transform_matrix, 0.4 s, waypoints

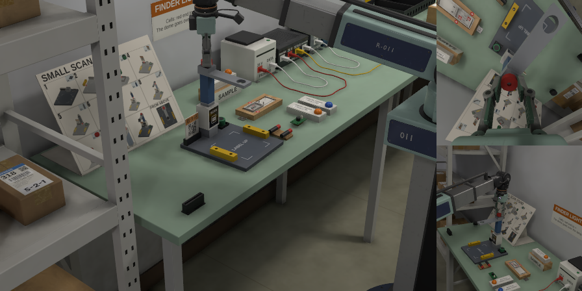R 235 -656 259, 0 0 -100, 75 66 0, 30. Base. Camera 1519 478 926, -66 -57 -49, -64 76 -1
matrix: -0.657 0.754 -0.003 0.235 0.754 0.657 0.000 -0.656 0.002 -0.002 -1.000 0.259; gripper: 0.030
base: 0.000 0.000 0.000

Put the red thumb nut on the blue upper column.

matrix: -0.468 0.884 -0.007 0.235 0.884 0.468 -0.008 -0.657 -0.003 -0.009 -1.000 0.258; gripper: 0.022
